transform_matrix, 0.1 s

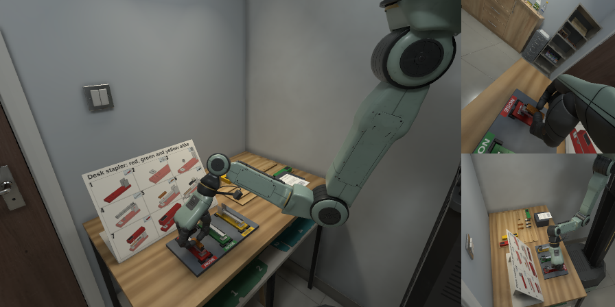R 452 331 830, 4 -2 -100, 5 100 -2, 0, tips 22 42 129, 25 69 131, 8 54 76, -13 52 67. Base. Camera -30 630 1383, 66 -63 -41, -70 -71 -2
matrix: -0.998 0.049 0.043 0.452 0.048 0.999 -0.024 0.331 -0.044 -0.021 -0.999 0.830; gripper: 0.000; thumb: 0.022 0.042 0.129; index: 0.025 0.069 0.131; middle: 0.008 0.054 0.076; ring: -0.013 0.052 0.067
base: 0.000 0.000 0.000

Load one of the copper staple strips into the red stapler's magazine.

matrix: -0.998 0.050 0.041 0.451 0.049 0.998 -0.025 0.331 -0.043 -0.023 -0.999 0.824; thumb: 0.024 0.050 0.125; index: 0.026 0.062 0.127; middle: 0.008 0.054 0.077
